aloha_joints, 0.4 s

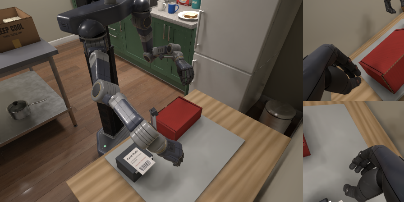R joints 39 79 -39 18 70 -90 -49, 602 -427 941, -29 19 -94, 86 49 -16, 34, tips 15 23 124, 21 71 125, 4 72 126, -12 72 121, -28 74 109. L joints 75 18 -90 118 41 -50 -15, 467 45 944, 38 -38 -84, -68 50 -54, 0, tips 15 -37 124, 21 -51 126, 4 -53 125, -12 -51 122, -28 -53 109. Torso joints 569. Base. Camera 793 -863 1618, -39 65 -65, 86 51 -1
[1.313, 0.322, -1.567, 2.067, 0.712, -0.868, -0.262, 0.00, 0.015, -0.037, 0.124, 0.021, -0.051, 0.126, 0.004, -0.053, 0.125, -0.012, -0.051, 0.122, -0.028, -0.053, 0.109, 0.687, 1.380, -0.674, 0.320, 1.220, -1.578, -0.859, 0.35, 0.015, 0.023, 0.124, 0.021, 0.071, 0.125, 0.004, 0.072, 0.126, -0.012, 0.072, 0.121, -0.028, 0.074, 0.109, 0.569, 0.000, 0.000, 0.000]

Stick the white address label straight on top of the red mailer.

[1.310, 0.323, -1.565, 2.066, 0.709, -0.870, -0.259, 0.00, 0.015, -0.043, 0.123, 0.021, -0.048, 0.124, 0.004, -0.050, 0.124, -0.012, -0.051, 0.122, -0.028, -0.053, 0.109, 0.759, 1.343, -0.803, 0.510, 1.009, -1.545, -0.413, 0.36, 0.015, 0.022, 0.124, 0.021, 0.071, 0.125, 0.004, 0.071, 0.126, -0.012, 0.072, 0.121, -0.028, 0.074, 0.109, 0.569, 0.000, 0.000, 0.000]
